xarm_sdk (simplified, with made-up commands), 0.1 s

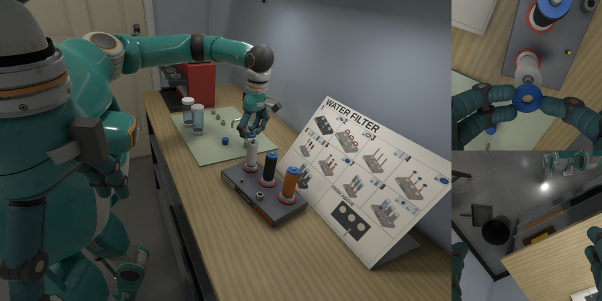R 260 -320 350, 0 0 -100, 0 100 0, 126, tips 0 -75 146, 12 74 147, -12 74 147. L 472 230 161, 0 0 -100, -63 -78 0, 22, tips 0 22 130, 12 -18 131, -12 -17 131. Base. Camera 398 -478 571, -1 83 -56, 100 4 5
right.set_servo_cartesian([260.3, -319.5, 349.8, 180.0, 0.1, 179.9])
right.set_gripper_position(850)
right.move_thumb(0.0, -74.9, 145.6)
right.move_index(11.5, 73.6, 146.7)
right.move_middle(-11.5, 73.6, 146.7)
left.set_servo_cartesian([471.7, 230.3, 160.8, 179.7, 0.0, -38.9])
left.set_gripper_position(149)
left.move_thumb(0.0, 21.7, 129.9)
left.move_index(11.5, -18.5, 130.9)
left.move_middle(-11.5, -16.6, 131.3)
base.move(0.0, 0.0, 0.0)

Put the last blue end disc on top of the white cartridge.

left.set_servo_cartesian([475.9, 226.8, 159.8, 179.8, -0.1, -38.9])
left.set_gripper_position(51)
left.move_thumb(0.0, 17.7, 128.0)
left.move_index(11.5, -14.1, 128.9)
left.move_middle(-11.5, -14.8, 130.6)
